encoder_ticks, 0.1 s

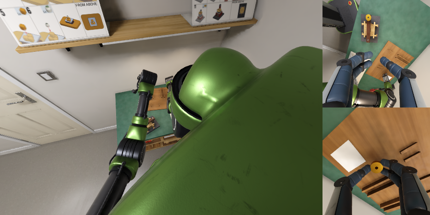R joints 52 32 46 -21 -42 -147, 443 -730 902, 1 0 -100, -27 96 0, 20, tips 0 -20 145, 12 18 146, -12 16 146. L joints -63 48 64 -26 -82 -140, 434 -375 1187, -1 0 -100, 94 -33 -1, 16, tips 0 17 146, 12 -16 146, -12 -16 147. Torso joints 795. Base. Head -54 57. Camera 75 -61 1786, 32 -43 -84, -81 -59 0
2642,2407,2574,1814,1575,375,20,0,-20,145,12,18,146,-12,16,146,1328,2598,2779,1748,1110,460,16,0,17,146,12,-16,146,-12,-16,147,795,0,0,2048,1438,2702

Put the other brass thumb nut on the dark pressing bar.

2644,2416,2565,1807,1562,399,5,0,-12,142,12,12,144,-12,11,145,1328,2598,2779,1748,1110,460,17,0,17,146,12,-16,146,-12,-16,147,795,0,0,2048,1438,2702
